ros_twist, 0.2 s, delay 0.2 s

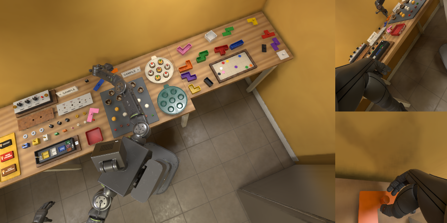R 629 -535 858, 0 0 -100, 18 -98 0, 28, tips 13 19 105, 18 60 105, 3 60 105, -7 24 61, -16 25 62. L 353 470 973, 0 0 -100, -50 87 0, 81, tips 13 10 103, 18 -89 104, 3 -90 105, -11 -90 102, -24 -88 86. Base. Camera -199 -133 2175, 17 -23 -96, -88 -46 -5

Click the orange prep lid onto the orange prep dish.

right_twist: {linear: {x: 0.000, y: 0.000, z: -0.007}, angular: {x: 0.00, y: 0.00, z: 0.00}}
right_gripper: {position: 0.028}
right_thumb: {thumb_x: 0.000, thumb_y: 0.000, thumb_z: 0.000}
right_index: {index_x: 0.000, index_y: 0.000, index_z: 0.000}
right_middle: {middle_x: 0.000, middle_y: 0.000, middle_z: 0.000}
right_ring: {ring_x: 0.001, ring_y: 0.002, ring_z: -0.005}
right_little: {little_x: -0.001, little_y: 0.001, little_z: -0.006}
left_twist: {linear: {x: 0.000, y: 0.000, z: 0.000}, angular: {x: 0.00, y: 0.00, z: 0.00}}
left_gripper: {position: 0.081}
left_thumb: {thumb_x: 0.000, thumb_y: 0.000, thumb_z: 0.000}
left_index: {index_x: 0.000, index_y: 0.000, index_z: 0.000}
left_middle: {middle_x: 0.000, middle_y: 0.000, middle_z: 0.000}
left_ring: {ring_x: 0.000, ring_y: 0.000, ring_z: 0.000}
left_little: {little_x: 0.000, little_y: 0.000, little_z: 0.000}
cmd_vel: {linear: {x: 0.000, y: 0.000}, angular: {z: 0.00}}
